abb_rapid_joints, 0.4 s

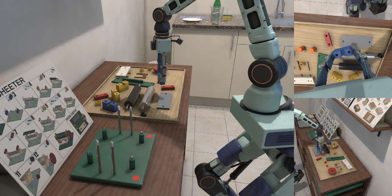R joints 50 20 9 105 -4 56 -41, 371 -310 116, 0 0 -100, -5 100 0, 67. Torso joints 241. Base. Camera 550 827 548, -8 -90 -44, -100 10 -1
MoveAbsJ [49.6,19.6,9.2,104.6,-4.1,56.1,-41.3], vmax, fine, tool0;
g_MoveTo 66.6;
Set_torso [240.9];
Set_base [0.0,0.0,0.0];

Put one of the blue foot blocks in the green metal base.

MoveAbsJ [42.7,16.7,15.1,105.0,-5.0,59.2,-45.9], vmax, fine, tool0;
g_MoveTo 53.5;
Set_base [-0.2,0.1,0.0];
